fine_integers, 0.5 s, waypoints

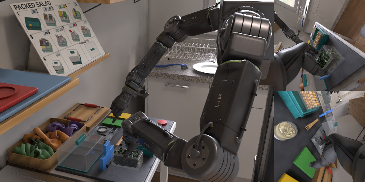R 536 -224 62, 41 -3 -91, 8 100 1, 44, tips 13 1 104, 12 78 105, 6 36 62, -9 34 55, -18 33 50. L 394 103 101, 42 -4 -91, 10 100 0, 34, tips 13 -6 105, 13 -68 105, 5 -37 54, -8 -34 48, -18 -34 44. Base. Camera 159 960 684, 22 -90 -37, -97 -23 1
53610,-22380,6191,1077,27119,-139,4358,1276,86,10450,1219,7762,10544,558,3647,6211,-868,3400,5525,-1835,3299,4967,39352,10329,10087,1331,27002,-251,3424,1274,-562,10472,1330,-6822,10524,536,-3671,5374,-844,-3448,4822,-1825,-3424,4375,0,0,0

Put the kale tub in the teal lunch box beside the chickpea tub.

55992,-24930,5374,1261,27045,-203,4385,1274,112,10452,1223,7726,10542,559,3669,6174,-869,3404,5556,-1814,3300,4969,38410,-3,13133,1337,27005,-271,1919,1391,-3021,10167,1520,-4542,10033,536,-3773,5295,-843,-3544,4737,-1793,-3433,4359,3,-5,0
